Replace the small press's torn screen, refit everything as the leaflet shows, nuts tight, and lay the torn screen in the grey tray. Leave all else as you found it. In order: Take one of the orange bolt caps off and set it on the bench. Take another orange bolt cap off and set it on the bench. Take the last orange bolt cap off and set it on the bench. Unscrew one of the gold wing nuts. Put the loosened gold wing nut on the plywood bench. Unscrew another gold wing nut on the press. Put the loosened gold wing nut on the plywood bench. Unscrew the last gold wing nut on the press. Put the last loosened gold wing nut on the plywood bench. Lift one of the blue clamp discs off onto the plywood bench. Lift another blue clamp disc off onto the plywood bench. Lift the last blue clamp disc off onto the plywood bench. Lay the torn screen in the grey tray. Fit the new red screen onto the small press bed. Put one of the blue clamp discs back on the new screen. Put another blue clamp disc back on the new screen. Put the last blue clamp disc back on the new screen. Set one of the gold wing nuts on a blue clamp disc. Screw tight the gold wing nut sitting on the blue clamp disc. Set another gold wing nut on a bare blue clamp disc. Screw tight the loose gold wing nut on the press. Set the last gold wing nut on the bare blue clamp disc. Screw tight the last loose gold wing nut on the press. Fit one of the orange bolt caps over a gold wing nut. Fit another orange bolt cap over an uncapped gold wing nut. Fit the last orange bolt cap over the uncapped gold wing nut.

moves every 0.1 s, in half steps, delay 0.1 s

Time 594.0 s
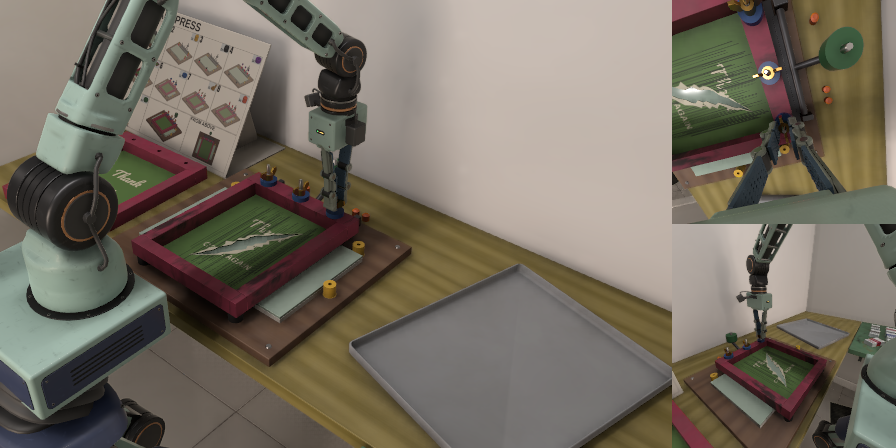C534 R503678536500600500563500578017e446557492

hold
R500474500
R504450501
R521448512
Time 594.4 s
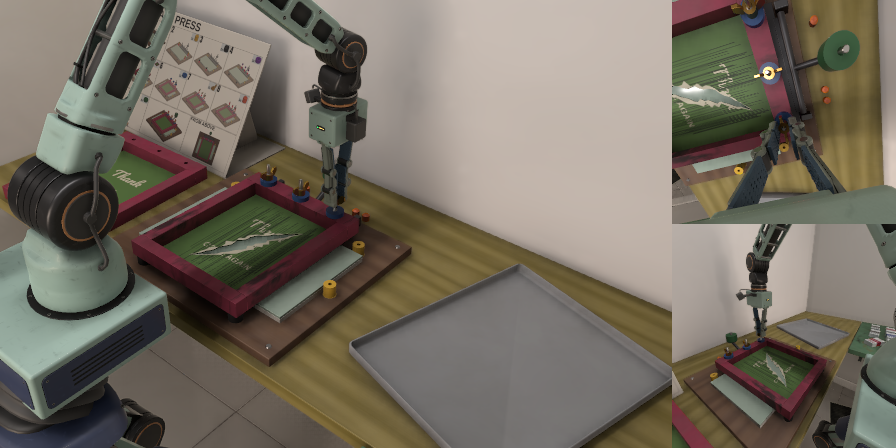C534 R503675536500600500563500578017e446556491

R546464525
R572482541
R588500551
R583534547
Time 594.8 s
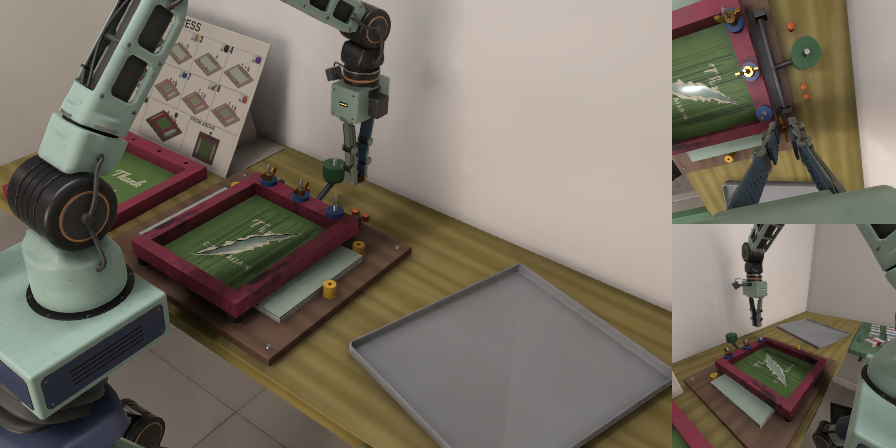C534 R515668543500600499563501578017e450560493

R567564539
R541590523
R517606511
R504600501e518540521
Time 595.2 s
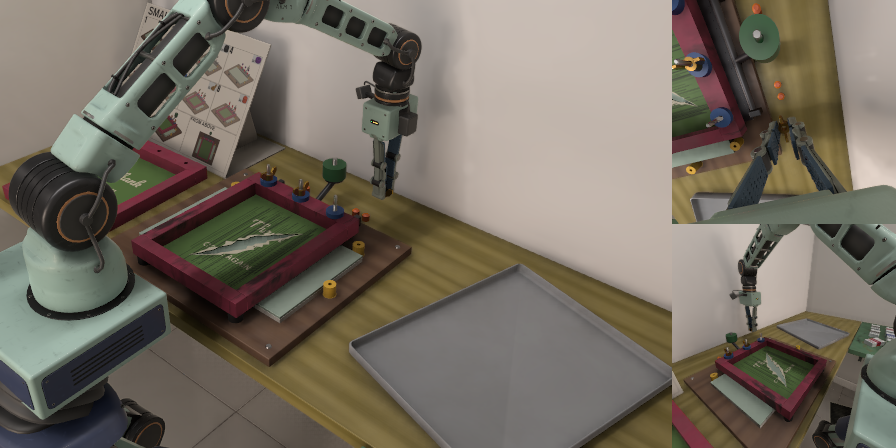C534 R527683550499600499563501578017e463575502

R500584500e512534519
R500558500e510524512
R500530500e506512506
R500510500e502504501
